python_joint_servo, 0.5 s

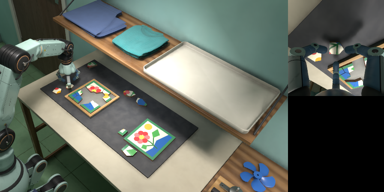R joints -15 11 93 -4 63 82, 486 120 43, 0 0 -100, 43 -90 0, 49, tips 0 -33 133, 28 16 133, -28 16 133. Torso joints 13. Base. Camera -240 -985 1178, 58 44 -69, 66 -75 7
arm.servo_j([-0.269, 0.191, 1.625, -0.073, 1.095, 1.424])
arm.gripper.move(0.049)
arm.move_thumb(0.000, -0.033, 0.133)
arm.move_index(0.028, 0.016, 0.133)
arm.move_middle(-0.028, 0.016, 0.133)
torso.move(0.013)
base.move(0.000, 0.000, 0.000)

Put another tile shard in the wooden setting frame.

arm.servo_j([-0.269, 0.218, 1.658, -0.075, 1.035, 1.422])
arm.gripper.move(0.050)
arm.move_index(0.029, 0.016, 0.133)
arm.move_middle(-0.029, 0.016, 0.133)
